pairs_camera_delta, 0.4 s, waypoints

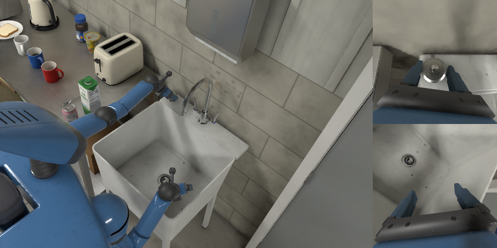R -28 314 1568, 22 17 96, 95 -27 -17, 94. L -83 -167 1888, 43 23 88, 61 65 -46, 61. Camera 1670, 10 -64 -76

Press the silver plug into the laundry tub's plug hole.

R: position x=+0 y=+0 z=+0 | L: position x=+0 y=+0 z=-1 rotation rx=-0.1 ry=-0.1 rz=+0.1 grip=-40
